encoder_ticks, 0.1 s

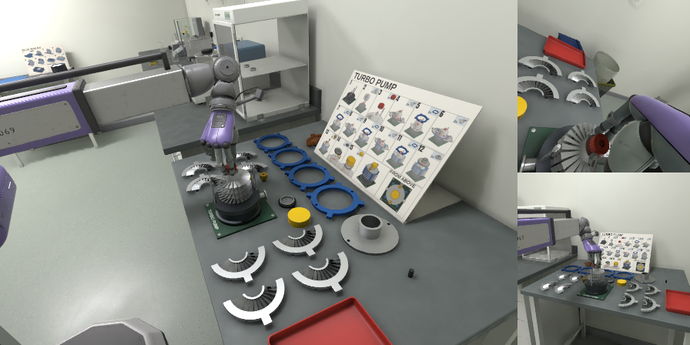R joints 9 91 185 -31 -112 119, 640 -192 152, 0 0 -100, -71 -71 0, 25, tips 15 26 122, 25 66 123, 6 66 123, -8 28 66, -17 31 57. Torso joints 689. Base. Camera 401 -760 516, 41 73 -54, 83 -54 -11
2150,3086,185,1690,777,3407,25,15,26,122,25,66,123,6,66,123,-8,28,66,-17,31,57,689,0,0,2048

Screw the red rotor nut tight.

2150,3086,185,1690,776,3404,32,16,22,122,25,71,123,6,70,123,-8,28,66,-17,31,57,689,0,0,2048
